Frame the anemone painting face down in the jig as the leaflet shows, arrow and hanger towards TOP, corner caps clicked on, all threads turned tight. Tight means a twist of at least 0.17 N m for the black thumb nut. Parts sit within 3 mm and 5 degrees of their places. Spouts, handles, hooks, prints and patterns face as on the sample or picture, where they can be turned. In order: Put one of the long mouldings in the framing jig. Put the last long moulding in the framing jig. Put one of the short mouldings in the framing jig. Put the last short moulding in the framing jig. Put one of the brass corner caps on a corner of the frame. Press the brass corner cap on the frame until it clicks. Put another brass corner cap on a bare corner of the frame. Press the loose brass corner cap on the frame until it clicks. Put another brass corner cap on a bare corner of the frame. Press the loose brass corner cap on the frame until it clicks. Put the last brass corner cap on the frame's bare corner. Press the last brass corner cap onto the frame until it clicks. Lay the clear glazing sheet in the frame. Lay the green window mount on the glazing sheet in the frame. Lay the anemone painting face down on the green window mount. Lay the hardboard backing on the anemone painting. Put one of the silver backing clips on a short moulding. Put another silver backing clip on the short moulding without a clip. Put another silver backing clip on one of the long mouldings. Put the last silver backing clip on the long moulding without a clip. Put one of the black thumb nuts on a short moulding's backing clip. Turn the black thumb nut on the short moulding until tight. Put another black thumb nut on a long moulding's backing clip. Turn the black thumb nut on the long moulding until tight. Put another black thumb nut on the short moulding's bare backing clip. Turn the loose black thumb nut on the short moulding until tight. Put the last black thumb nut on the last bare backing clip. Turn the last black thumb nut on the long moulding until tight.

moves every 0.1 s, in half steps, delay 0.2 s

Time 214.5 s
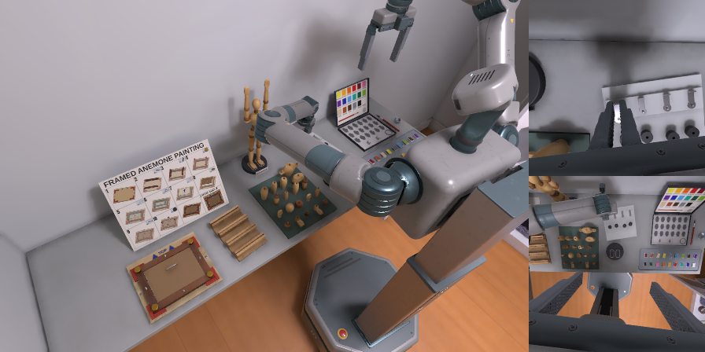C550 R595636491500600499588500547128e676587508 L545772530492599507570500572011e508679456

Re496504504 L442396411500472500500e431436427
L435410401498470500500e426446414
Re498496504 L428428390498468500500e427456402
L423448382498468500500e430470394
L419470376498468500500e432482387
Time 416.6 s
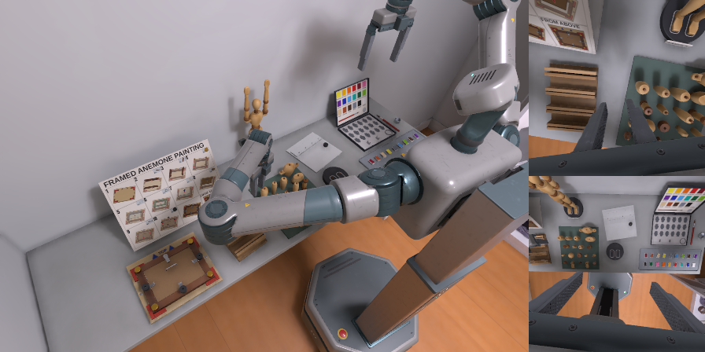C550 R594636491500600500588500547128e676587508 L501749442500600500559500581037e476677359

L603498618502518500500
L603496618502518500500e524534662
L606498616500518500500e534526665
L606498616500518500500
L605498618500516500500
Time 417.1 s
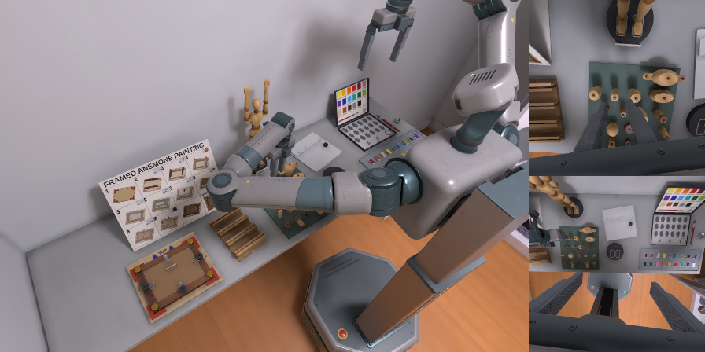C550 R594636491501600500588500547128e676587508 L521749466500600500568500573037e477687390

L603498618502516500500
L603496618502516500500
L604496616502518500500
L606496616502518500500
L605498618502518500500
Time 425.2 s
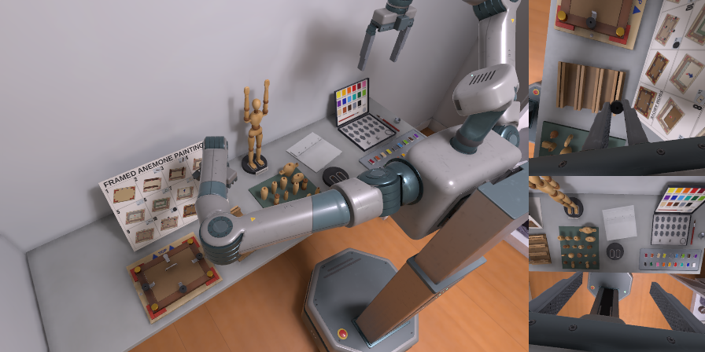C550 R594636491500600500588500547128e676587508 L463744423501600500413501549022e480670342

L395496398500448502500
L398498396500448502500
L397500398500448502500
L399506398500448502500
L403522404500448502500
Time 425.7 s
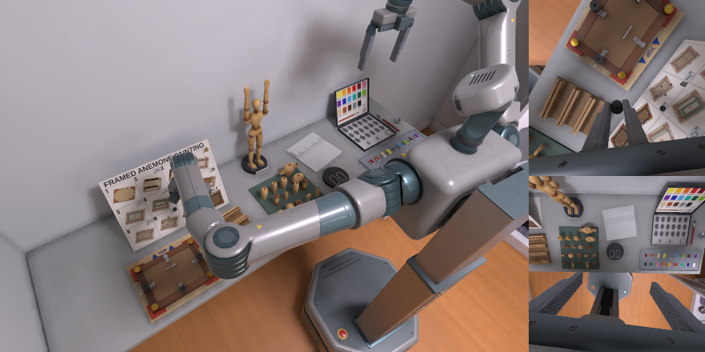C550 R594636491500600500588500547128e676587509 L442744403501600500401500515022e485664331

L410540411500448502500
L420562418498448502500
L427576426498450502500
L440576439500458502500
L455564455500468502500
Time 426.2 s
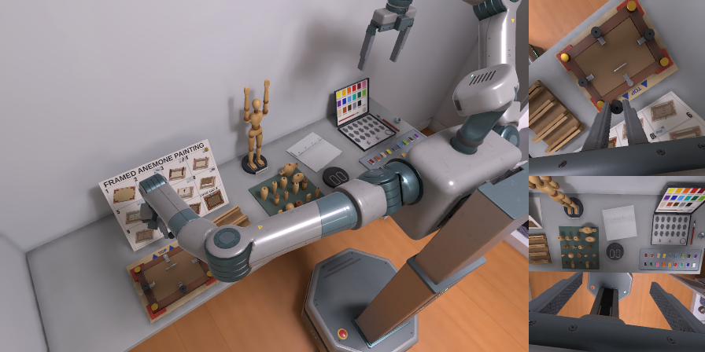C550 R594636491500600500588500547128e676587509 L424751385501600500402501480022e486662329

L474540470500480502500
L489518485
hold
hold
hold
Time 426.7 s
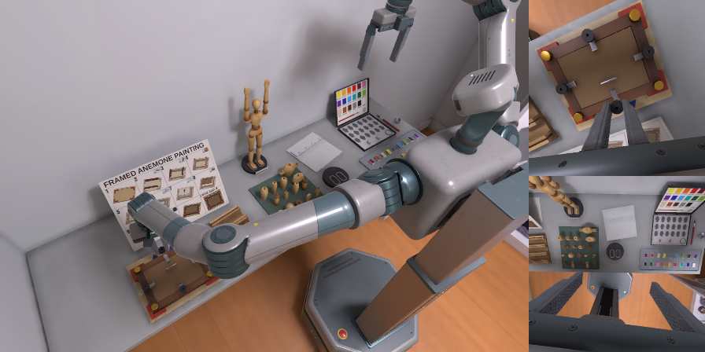C550 R594636491500600500588500547128e676587509 L417761378500600500407500463022e484666332

L502498500
hold
hold
L504496500
L506496502
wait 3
L500514506
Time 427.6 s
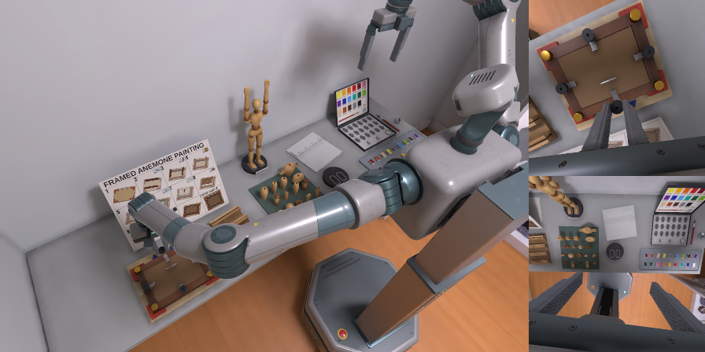C550 R594636491500600500588500547128e676587509 L417761378500600500407500463022e484666332

L497530512
L497544514
L497548510
L500542504
L502534498
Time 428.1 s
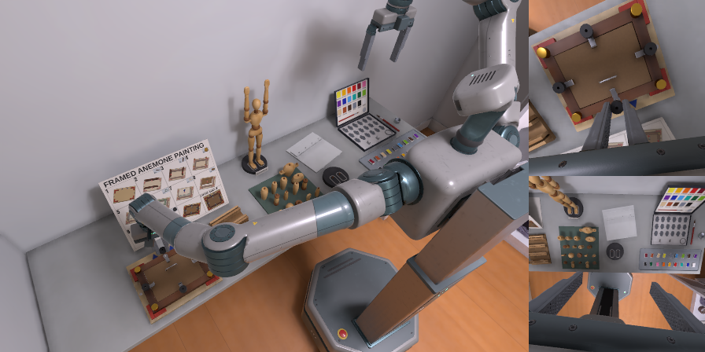C550 R595636491500600500588500547128e676587509 L417765380500600500407500463022e483668334

L504526498
L504520498
L502512500
hold
hold
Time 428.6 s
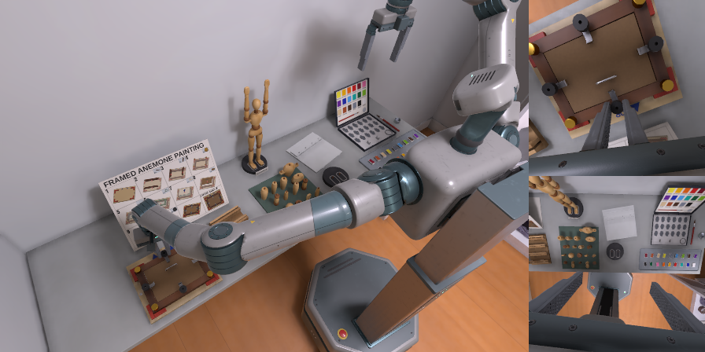C550 R594636491500600500588500547128e676587509 L416772380500600500407500463022e482671337

hold
hold
L502500498500544500500
L502500498500590500500
L502498498500630500500
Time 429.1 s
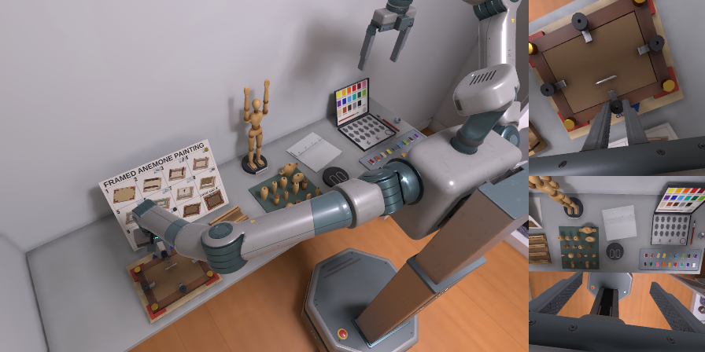C550 R595636491500600500588500547128e676587509 L416773380500600500407500463022e482672337

L502498498500646502500
L502498500500654500500
L502498500500654500500
L502498500500656500500
L502498500502654500500
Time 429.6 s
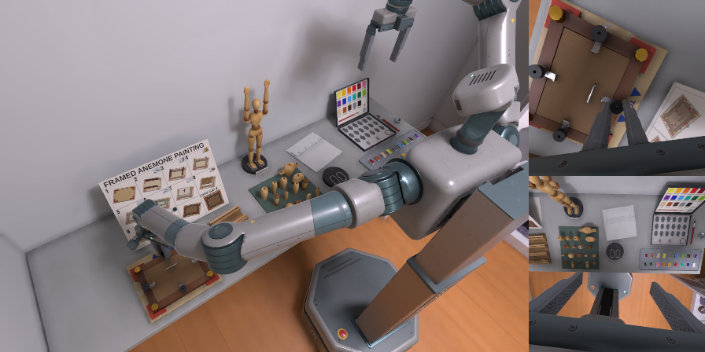C550 R594636491500600500588500547128e676587508 L416773380500600500411500546022e482671337

L502498498502654500500
L502498498500654500500
L502498500500654500500
L502498500500654500500
L502498500500654500500
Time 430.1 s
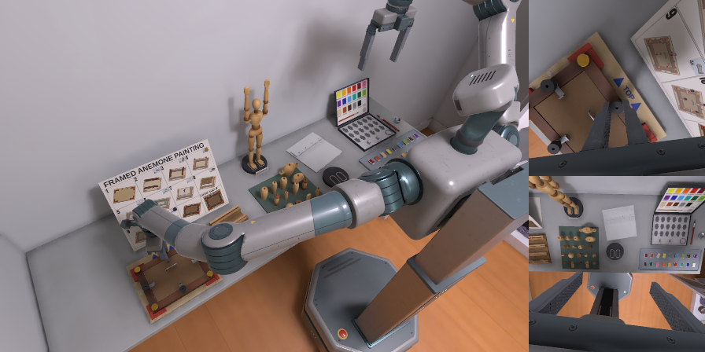C550 R594636491500600500588500547128e676587509 L416773380500600500494500600022e482672337

L502498500500654500500
L502498500500654500500e496500506
L502498500500654500500
L502498500500654500500
L502498500500654500500
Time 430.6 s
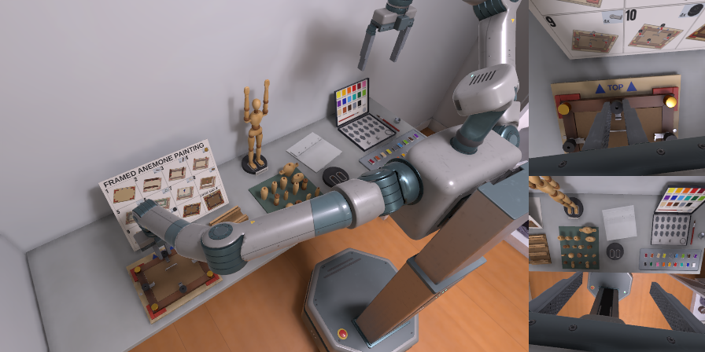C550 R594636491500600500588500547128e676587509 L416773380500600500583500556022e482672337

L502498500500654500500
L502498500500654500500
L502498500500654500500
L502498500500654500500
L502498500500654500500
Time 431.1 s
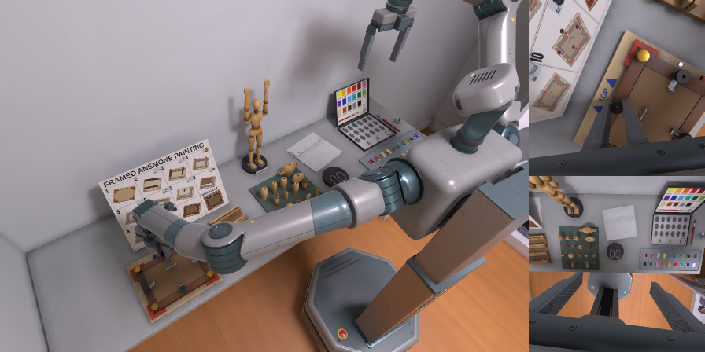C550 R594636491500600500588500547128e676587509 L416773380500600500591500458022e482671337

L502498500500654500500
L504498500500654500500
L504498500500646500500
L504498500500608500500
L502498498500564500500
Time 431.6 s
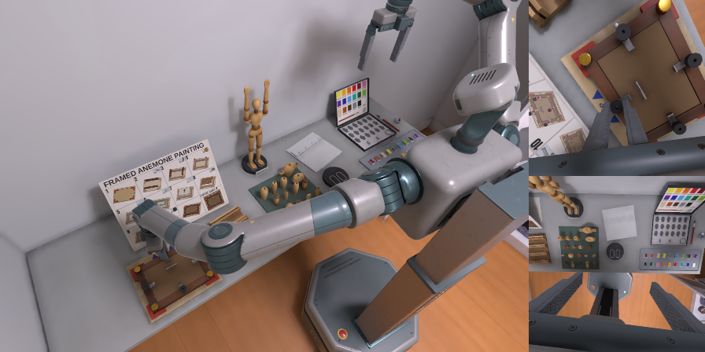C550 R594636491500600500588500547128e676587509 L416773380500600500510500401022e482672337

hold
hold
hold
hold
L502498498500500500511
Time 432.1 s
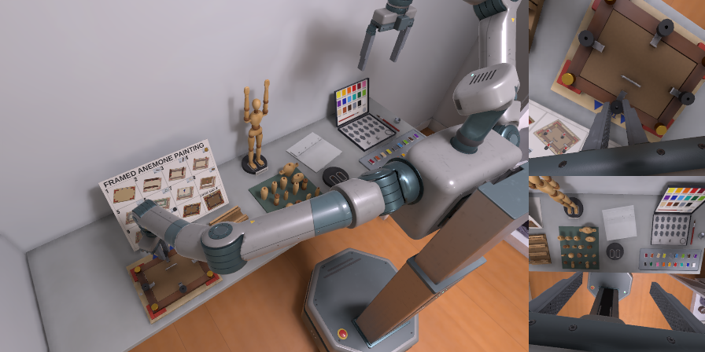C550 R595636491500600500588500547128e676587509 L416773380500600500473500404022e482672337

hold
hold
hold
L504496500500492502500
L504496500500454502500
L502496500500410500500
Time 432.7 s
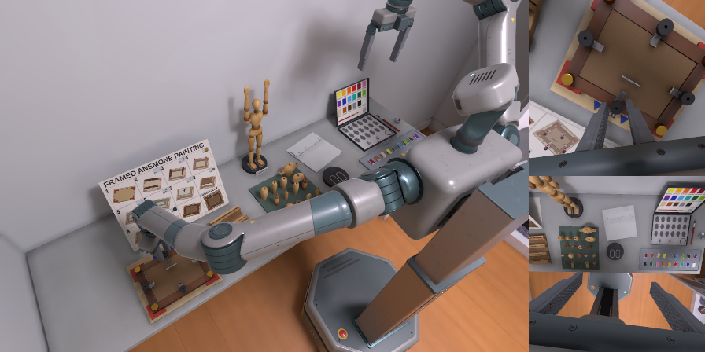C550 R594636491500600500588500547128e676587509 L416773380500600500473500404033e482672337

L502496498500374500500
L502496498500356500500
L502498500500348500500
L502496500500346500500
L502496500500346500500
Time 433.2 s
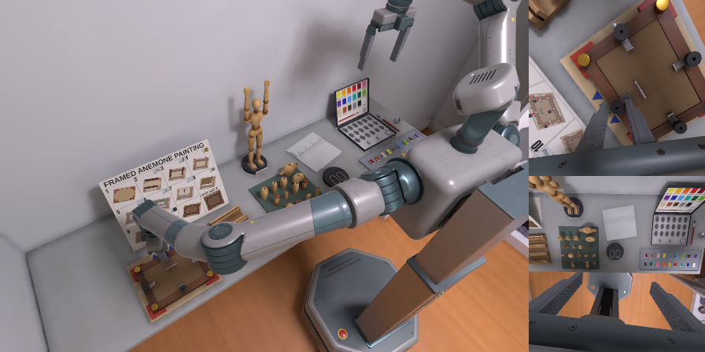C550 R594636491500600500588500547128e676587509 L416773380500600500528500404033e482672337

L502496500500346500500
L502498498500346500500
L502498498500346500500
L504498498500346500500
L502496500500346500500
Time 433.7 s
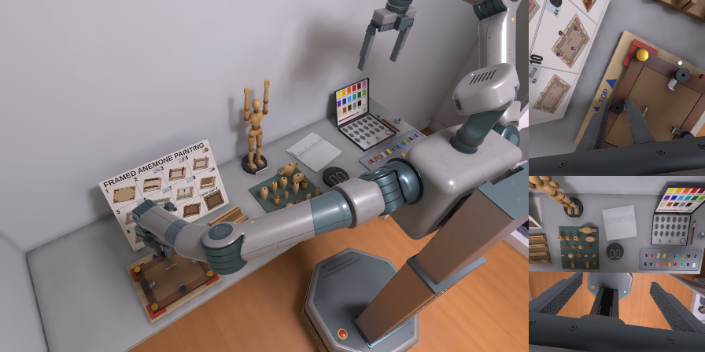C550 R594636491500600500588500547128e676587509 L416773380500600500597500475033e482672337

L504496500500346500500
L502496500500346500500
L504498498500346500500
L502498498500346500500
L502498498500348500500
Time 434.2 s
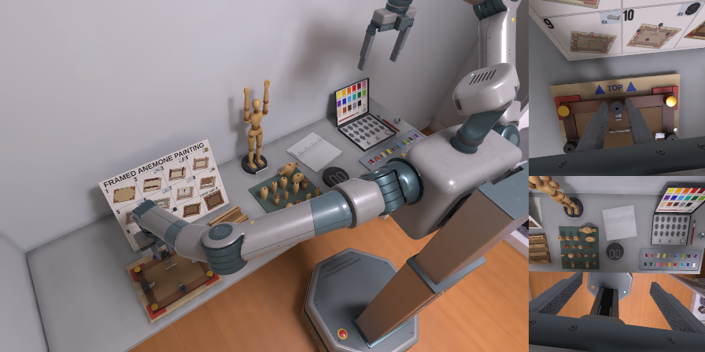C550 R594636491500600500588500547128e676587509 L416773380500600500571500570033e482672337

L502496500500348500500
L502496500500346500500
L502496500500346500500
L502496500500346500500
L504496500500346500500
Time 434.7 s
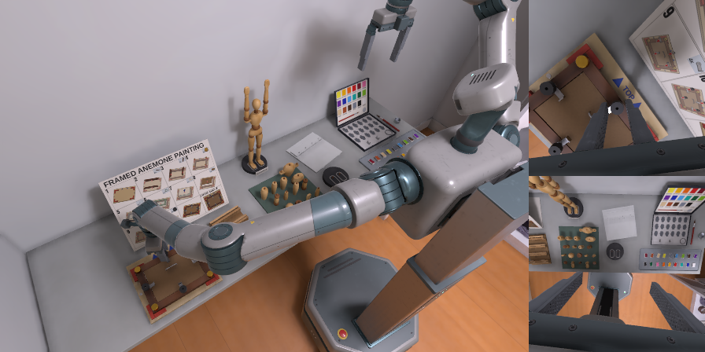C550 R594636491500600500588500547128e676587509 L416773380500600500476500597033e482672337

L504498500500346500500
L504498498500346500500
L502498498500346500500
L502496498500354502500
L502496500500392502500
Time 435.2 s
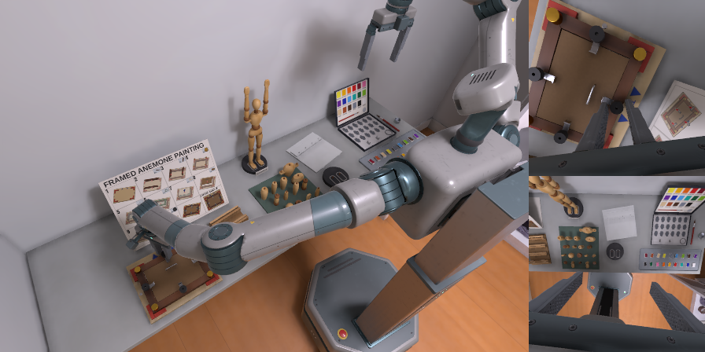C550 R594636491500600500588500547128e676587509 L416773380500600500404500529033e482672337

hold
hold
L502496500500492500467
hold
hold
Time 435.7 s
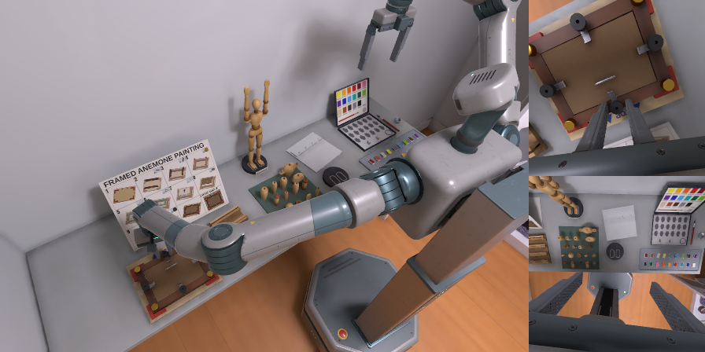C550 R594636491500600500588500547128e676587509 L416773380500600500407500463033e482672337

hold
L502498500502508500500
L502498500502546500500
L502498498500590500500
L502498498500626500500
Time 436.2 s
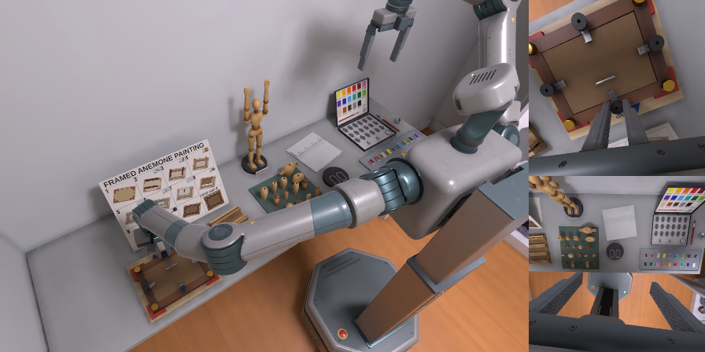C550 R594636491500600500588500547128e676587509 L416773380500600500407500464023e482672337

L502498498500644500500
L502498500500650500500
L502498500500652500500
L502498500500654500500e498498504
L502498500500654500500
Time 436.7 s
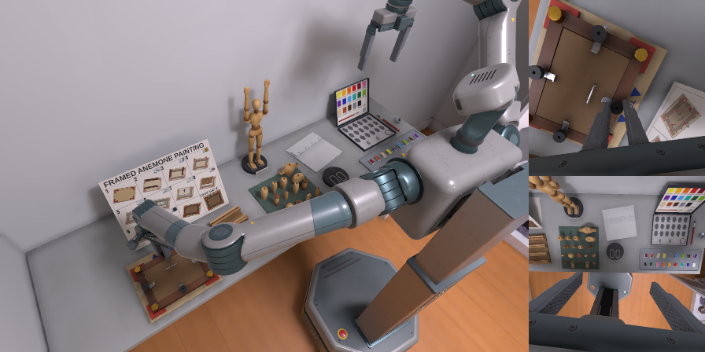C550 R594636491500600500588500547128e676587509 L416773380500600500411500546023e482672337

L502498500500656500500
L502498500500656500500
L502498498500656500500
L502498498500654500500
L502498498500654500500
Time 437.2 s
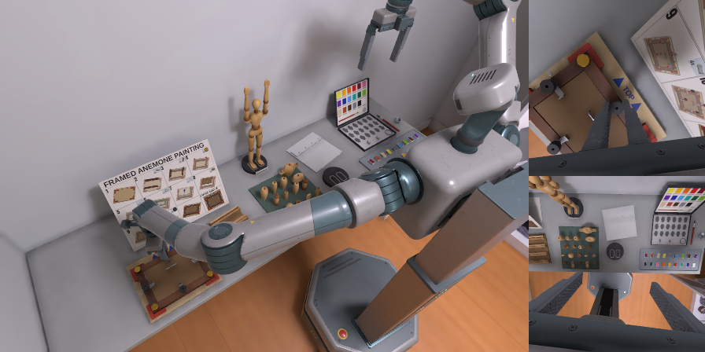C550 R594636491500600500588500547128e676587509 L416773380500600500494500600023e482672337

L502498500500654500500
L502498500500654500500
L502498500500654500500
L502498500500654500500
L502498500500654500500
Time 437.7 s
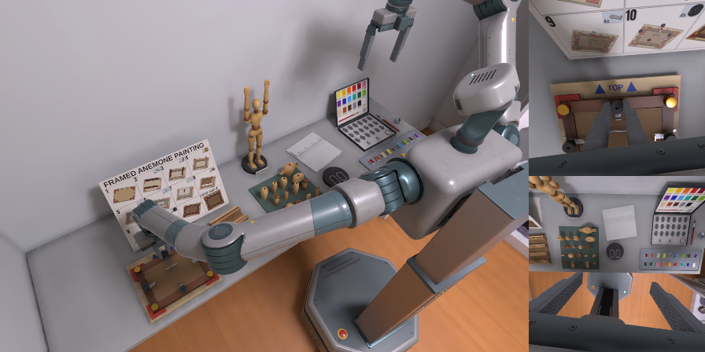C550 R594636491500600500588500547128e676587509 L416773380500600500583500556023e482672337

L502498500500654500500
L502498500502654500500
L502498498502654500500
L502498498502654500500
L502498500500654500500
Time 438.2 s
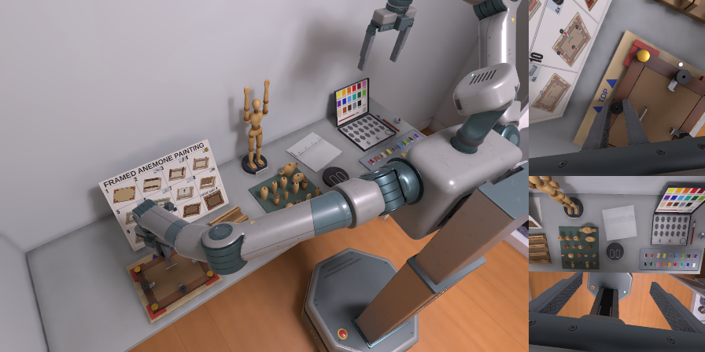C550 R594636491500600500588500547128e676587509 L416773380500600500591500458023e482672337

L502498500500654500500
L502498500500654500500
L502498500500646500500
L502498500500608500500
hold
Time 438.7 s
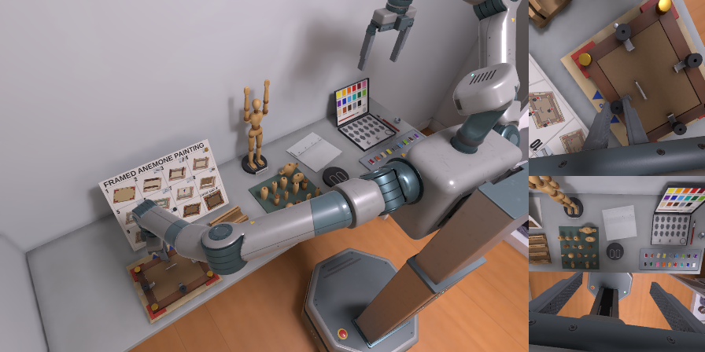C550 R594636491500600500588500547128e676587509 L416773380501600500510500400023e482672337

hold
L502498498502510502500
hold
hold
L502498500500500500500
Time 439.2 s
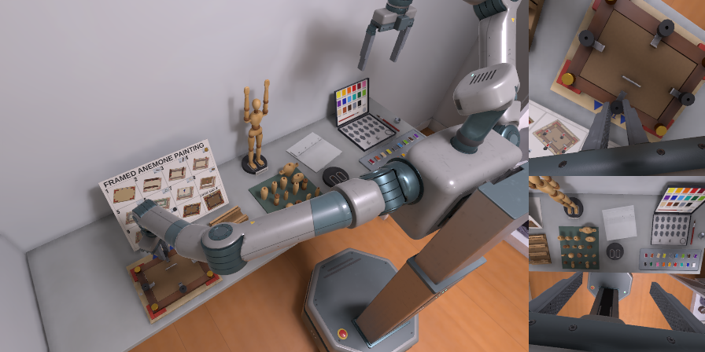C550 R594636491500600500588500547128e676587509 L416773380500600500473500404023e482672337

hold
hold
hold
L502498500500500500510
hold
hold
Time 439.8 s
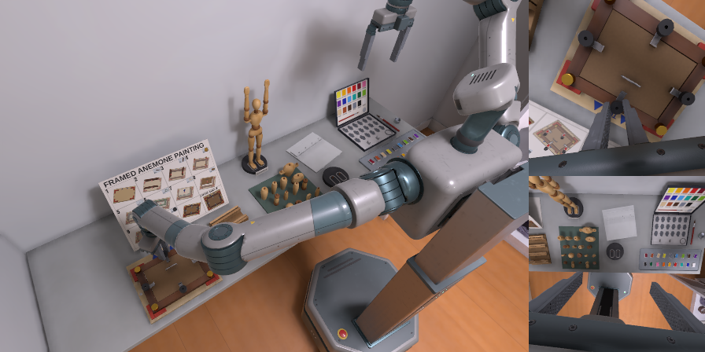C550 R594636491500600500588500547128e676587509 L416773380500600500473500404023e482672337

L502496498
L504496498500492500500
L504496498500454500500
L502496498500410502500
L502496498500374502500
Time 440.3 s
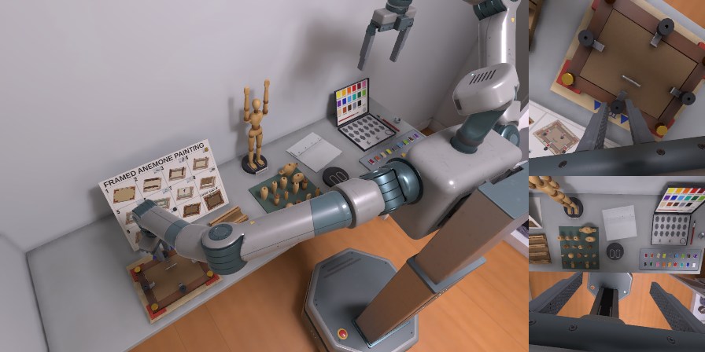C550 R594636491500600500588500547128e676587509 L416773380500600500473500404033e482672337

L502496498500356502500
L502496500500348500500
L502496500500346500500
L502498500500346500500
L502498500500346500500
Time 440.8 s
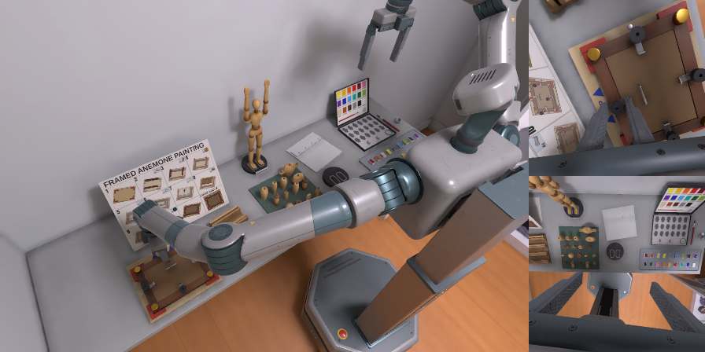C550 R594636491500600500588500547128e676587509 L416773380500600500547500412033e482672336

L502498500500346500500
L504496498500346500500
L504496498500346500500
L504496498500346500500
L502498500500346500500
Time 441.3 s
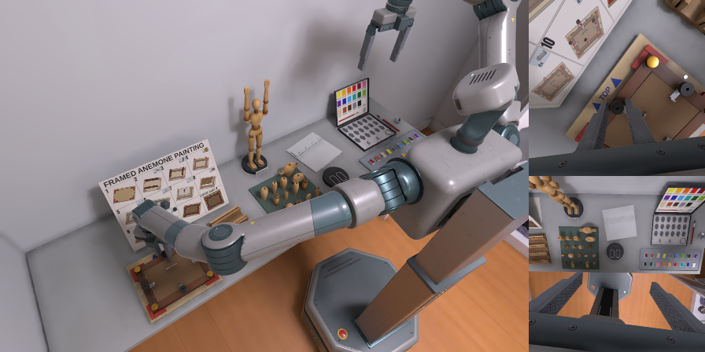C550 R594636491500600500588500547128e676587509 L416773380500600500600500495033e482673337

L502498500500346500500
L502498500500346500500
L502496498500348500500
L502496498500348500500
L502496498500346500500
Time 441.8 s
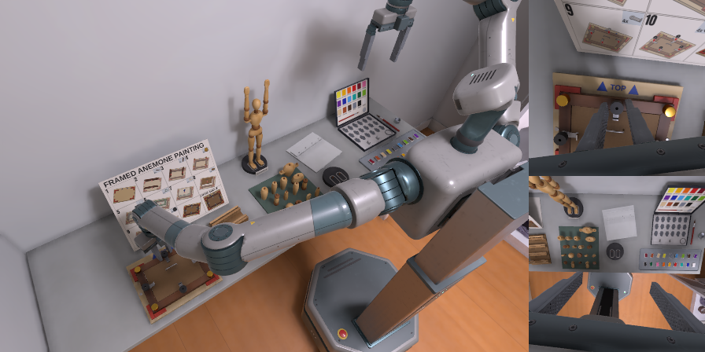C550 R594636491500600500588500547128e676587509 L416773380500600500555500583033e482673337

L504496500500346500500
L504498500500346500500
L504498500500346500500
L502498498500346500500
L502496498500346500500
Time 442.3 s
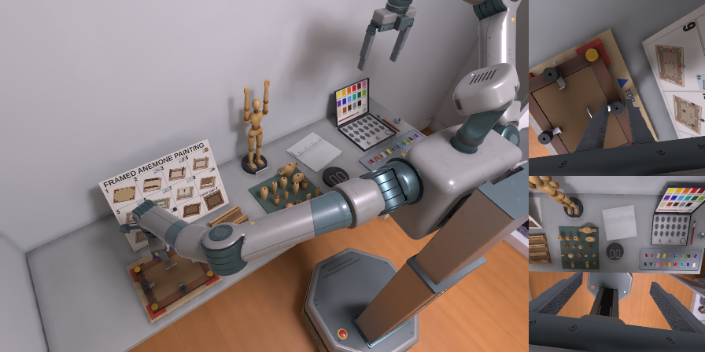C550 R594636491500600500588500547128e676587509 L416773380500600500457500590033e482672337

L502496498500346500500
L502496500500346500500
L502496500500354500500
L502498500500392500500
hold
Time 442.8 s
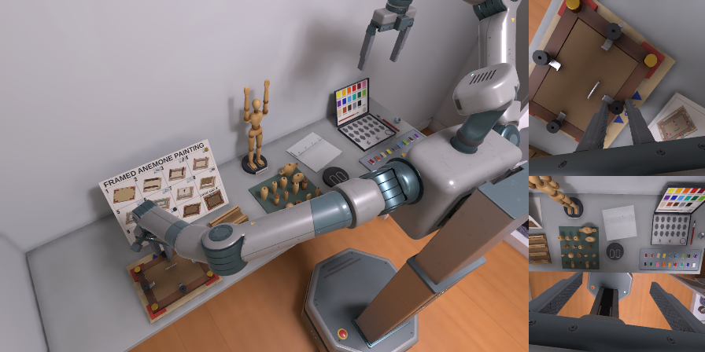C550 R594636491500600500588500547128e676587509 L416773380500600500400500509033e482673336

hold
L502496500500492502467
hold
hold
hold
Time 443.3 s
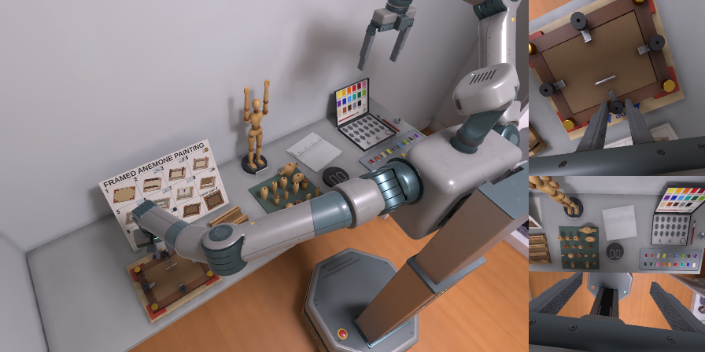C550 R594636491500600500588500547128e676587509 L416773380500600500407501463024e482673337

L504496498500508500500
L504496498500546500500
L502496498500590500500
L502496498500626500500
L502496498500644500500
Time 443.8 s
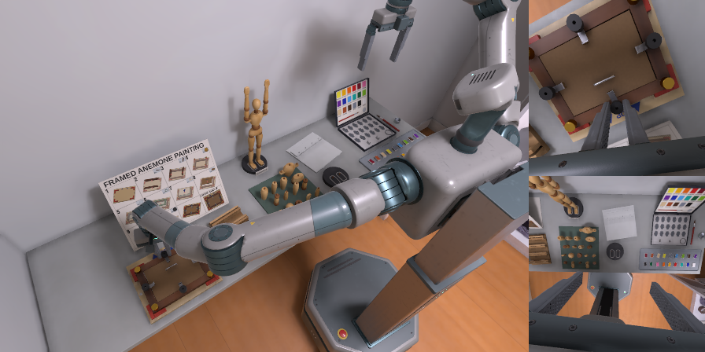C550 R594636491500600500588500547128e676587509 L416773380500600500404500473024e482673336

L502496500500650500500
L502496500500652500500
L502496500500654500500
L502496500500654500500
L502496500500654500500e498494504
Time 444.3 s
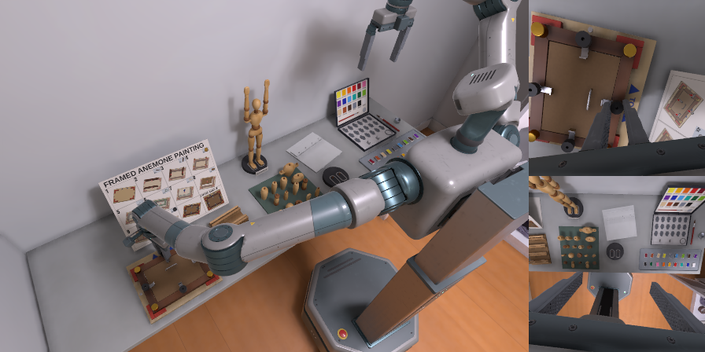C550 R594636491500600500588500547128e676587509 L416773380501600500422501563024e482673337

L502496500500654500500
L502496500502658500500
L502496500502664500500
L502496500502660500500
L502496500502656500500
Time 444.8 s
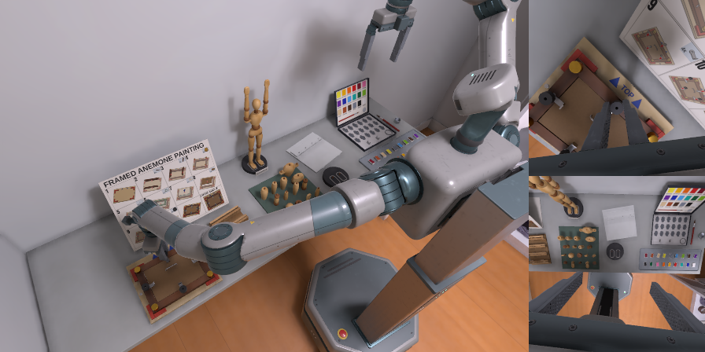C550 R594636491500600500588500547128e676587509 L416773380501600500513500599024e482672337

L502496500500656500500
L504496500500654500500
L504496500502654500500
L504496500502654500500
L502496500502654500500
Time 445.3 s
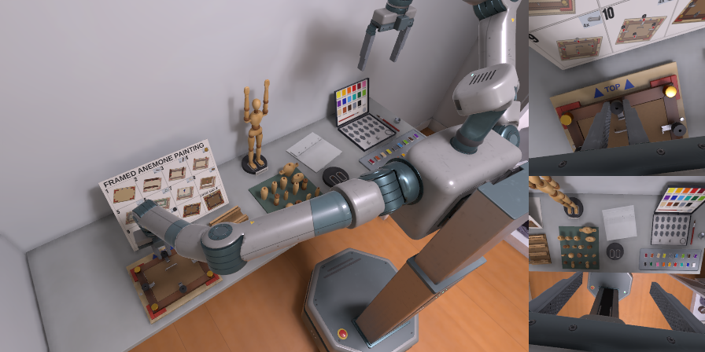C550 R594636491500600500588500547128e676587509 L416773380500600499593500538024e482672337

L502496500500654500500
L502496500500654500500
L502496500500654500500
L502496500500654500500
L502496500500654500500
